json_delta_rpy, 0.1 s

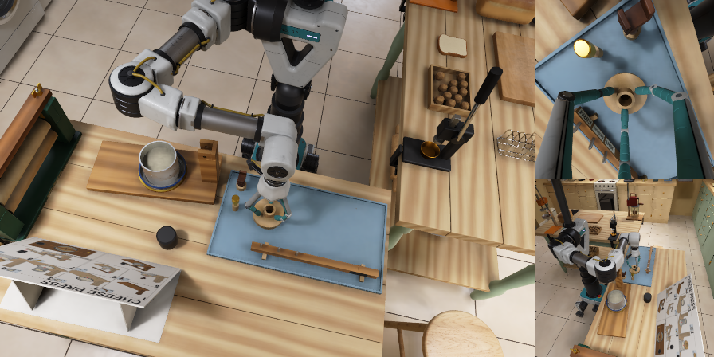R 472 47 43, 0 0 -100, -55 84 0, 46, tips 0 -29 200, 25 15 199, -25 14 199. Base. Camera 934 81 1079, -48 -6 -88, -26 96 8

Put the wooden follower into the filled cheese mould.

{"arm": {"grip": 0.24, "thumb": {"thumb_x": 0.0, "thumb_y": 3.5, "thumb_z": 0.1}, "index": {"index_x": -1.4, "index_y": -1.3, "index_z": -0.4}, "middle": {"middle_x": 2.7, "middle_y": -1.2, "middle_z": -0.1}}}
